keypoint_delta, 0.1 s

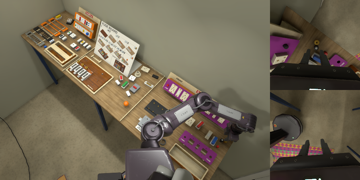R 453 1137 -267, 0 100 1, 74 0 -67, 37. L 599 1188 391, 0 100 0, -20 -1 -98, 31. Base. Camera 1270, 0 85 53, 100 0 0

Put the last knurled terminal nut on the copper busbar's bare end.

R499500500 L503511504502500502502500502 B500500500
